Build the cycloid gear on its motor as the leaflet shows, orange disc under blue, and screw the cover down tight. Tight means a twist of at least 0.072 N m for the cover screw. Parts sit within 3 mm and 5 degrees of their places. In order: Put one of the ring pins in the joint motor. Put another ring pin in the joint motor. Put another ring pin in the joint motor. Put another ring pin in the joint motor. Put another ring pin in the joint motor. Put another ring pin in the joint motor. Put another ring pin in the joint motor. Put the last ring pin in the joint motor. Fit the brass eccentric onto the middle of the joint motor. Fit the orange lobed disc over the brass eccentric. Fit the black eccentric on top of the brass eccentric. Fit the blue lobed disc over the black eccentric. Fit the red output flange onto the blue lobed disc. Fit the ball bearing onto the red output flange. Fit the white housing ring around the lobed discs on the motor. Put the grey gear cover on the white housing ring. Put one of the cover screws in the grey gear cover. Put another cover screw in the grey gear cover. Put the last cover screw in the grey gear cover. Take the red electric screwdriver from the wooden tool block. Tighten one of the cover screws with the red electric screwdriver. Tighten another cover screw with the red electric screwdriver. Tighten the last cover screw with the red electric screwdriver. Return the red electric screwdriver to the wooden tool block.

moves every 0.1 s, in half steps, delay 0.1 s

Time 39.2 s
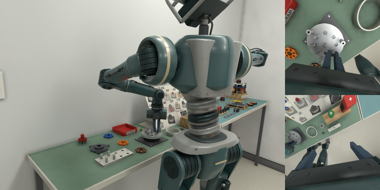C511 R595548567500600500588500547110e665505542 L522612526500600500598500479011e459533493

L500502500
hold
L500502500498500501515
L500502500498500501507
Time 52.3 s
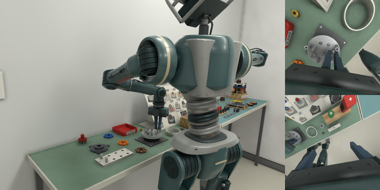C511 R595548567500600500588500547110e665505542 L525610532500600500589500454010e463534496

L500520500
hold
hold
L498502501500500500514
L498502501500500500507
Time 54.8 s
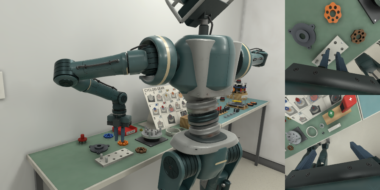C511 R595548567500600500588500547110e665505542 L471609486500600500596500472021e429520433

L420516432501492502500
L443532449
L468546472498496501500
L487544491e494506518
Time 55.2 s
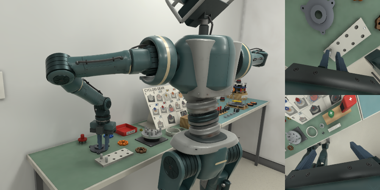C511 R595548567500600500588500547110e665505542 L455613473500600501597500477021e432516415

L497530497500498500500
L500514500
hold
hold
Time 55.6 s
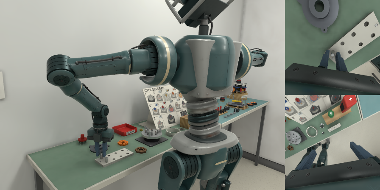C511 R595548567500600500588500547110e665505542 L453620471500600500598500478021e431517418

L501500502500500500479
hold
L500500500
hold
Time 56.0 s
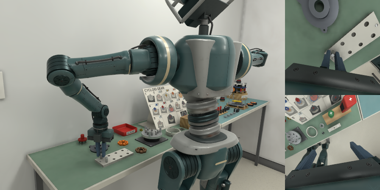C511 R595548567500600500588500547110e665505542 L453620472500600500598500478012e431517418

hold
hold
L500476500
L505454506
L529452530
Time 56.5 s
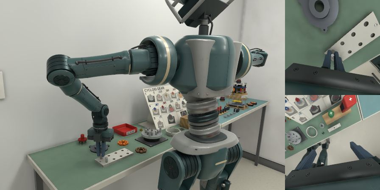C511 R595548567500600500588500547110e665505542 L453619472500600500598500478011e431517417

L556464555
L571474570
L577482576
L580484577e495520610
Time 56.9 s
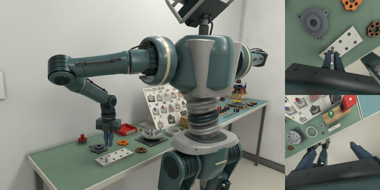C511 R595548567500600500588500547110e665505542 L463610481500600500598500478011e430518425

L578484575e503514614
L578484575
L578484575
L578484575
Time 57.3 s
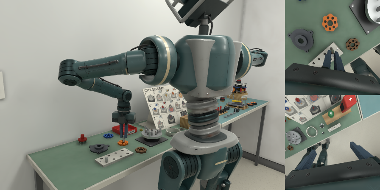C511 R595548567500600500588500547110e665505542 L482606500500600500598500478011e432523455

L580484577
L578484575e547512600
L578484575e554508596
L577482576e557504588
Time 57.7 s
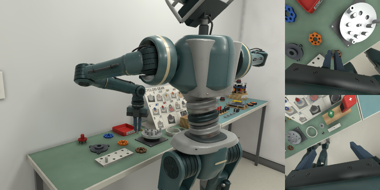C511 R595548567500600500588500547110e665505542 L497603514500600499598500478011e439526472

L575484575e562504581
L577486576e568504576
L573494572e572508568
L557516554
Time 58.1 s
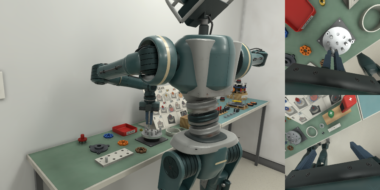C511 R595548567500600500588500547110e665505542 L514600530500600499598500478011e453527490

L537540534
L516544515
L501534504
L500518500
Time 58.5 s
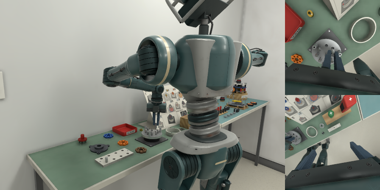C511 R595548567500600500588500547110e665505542 L523606538500600499598500478011e463532497

L500506500
hold
hold
hold
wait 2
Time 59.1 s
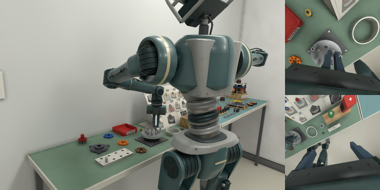C511 R595548567500600500588500547110e665505542 L523608539500600500598500478011e463533497

L499502498
L500504497500498500500
L502506499
L502508499
L500516500
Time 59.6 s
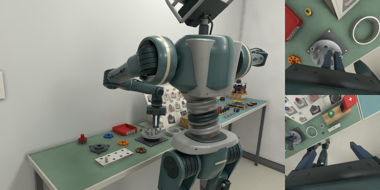C511 R595548567500600500588500547110e665505542 L523609538500600500598500479011e463533497

L500522500
L499518498
hold
hold
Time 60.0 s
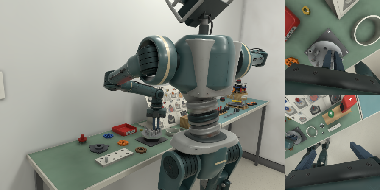C511 R595548567500600500588500547110e665505542 L523612538500600500598500479011e464535497

L499502498498500501514
L499502498498500501506
hold
hold
L501496502
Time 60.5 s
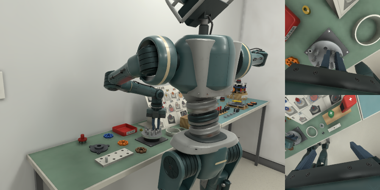C511 R595548567500600500588500547110e665505542 L523613538500600499598500479017e464535497

L501478502
L499460498
L486454483500502500500e472470492
L470458465499504498504e455468478
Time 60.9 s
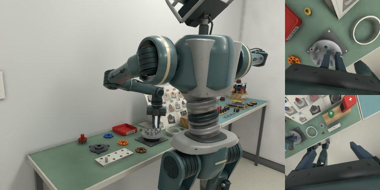C511 R595548567500600500588500547110e665505542 L523608538500600499598500479017e463533497

L454480444
L440500428500504500500
L433510420500504500500
L435510419500504500500
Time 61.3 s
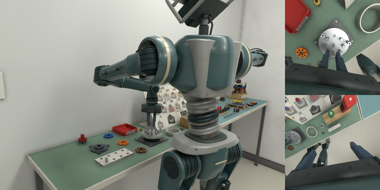C511 R595548567500600500588500547110e665505542 L513603527500600500597500476021e451529488

L435510419e445488424
L433510420498504501500e448486418
L432510421e451486410
L432510419499504498500e457484402
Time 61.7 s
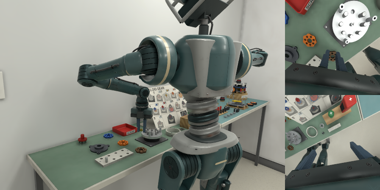C511 R595548567500600500588500547110e665505542 L499605510500600500596500474021e439527471

L433508420500504500500e463480397
L433508420500504500500e471476393
L435510419498504501500
L433510420498504501500
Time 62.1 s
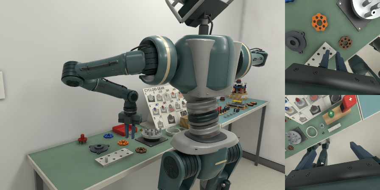C511 R595548567500600500588500547110e665505542 L482608490500600500596500471021e430521443

L433510420500504500500
L433510420500504500500
L433512420
L440518428498504501500
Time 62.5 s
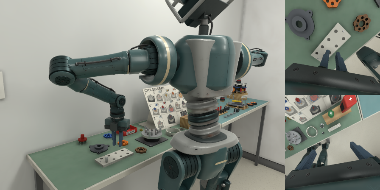C511 R595548567500600500588500547110e665505542 L470610475500600500595500468021e430517423

L460534450
L479546476500502500500
L492540491
L499528498
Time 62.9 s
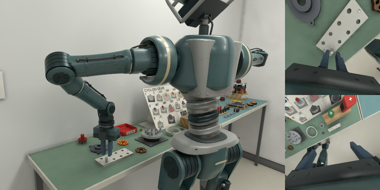C511 R595548567500600500588500547110e665505542 L460617464500600500594500466021e433515412

L500514500
hold
hold
L500500500500500500479
hold
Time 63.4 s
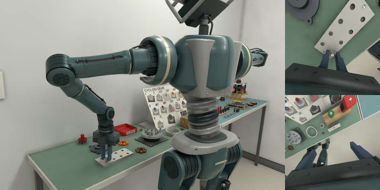C511 R595548567500600500588500547110e665505542 L460620464500600500594500466021e432517414

hold
hold
hold
hold
L501476502
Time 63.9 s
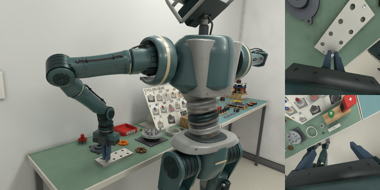C511 R595548567500600500588500547110e665505542 L460620464500600500594500466010e432517414

L504454507
L523454533
L544466560500502500500
L557476581
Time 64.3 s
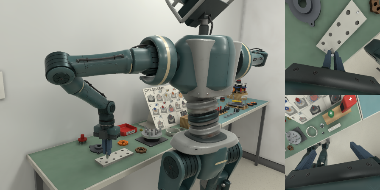C511 R595548567500600500588500547110e665505542 L462613466500600500594500466010e433515412

L560484585
L563486585
L565486587500502500500
L562488587
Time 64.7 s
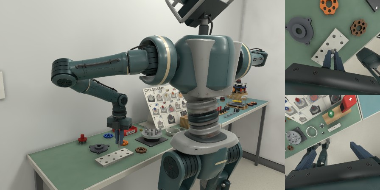C511 R595548567500600500588500547110e665505542 L475609484500600500594500465010e429521434

L562488587e519516613
L562486587e527510611
L562486587502502499500
L563486585
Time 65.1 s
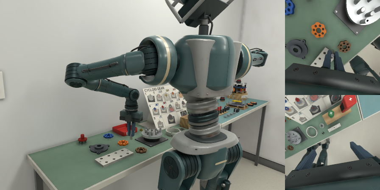C511 R595548567500600500588500547110e665505542 L489606503500600500593500464011e433525459

L563488585
L562486587
L560486585e558502582
L562486587501502502500e564500580
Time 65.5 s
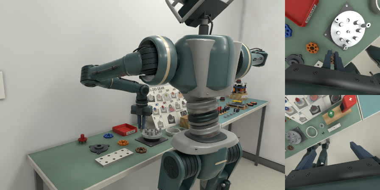C511 R595548567500600500588500547110e665505542 L504603524500600500593500463011e447528483

L559490584e567504571
L546508566e557512551
L532526546502502499500e544516533
L517534522
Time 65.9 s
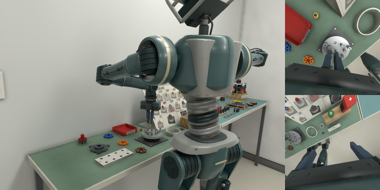C511 R595548567500600500588500547110e665505542 L515602538499600499593500463011e457529494

L505530506
L500518500
hold
hold
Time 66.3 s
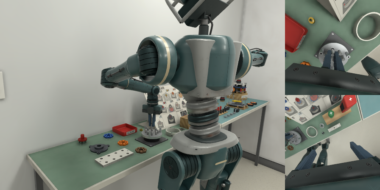C511 R595548567500600500588500547110e665505542 L517608541500600500592500462011e461532495

hold
hold
L500504500
L500508500497498500500
L500520500
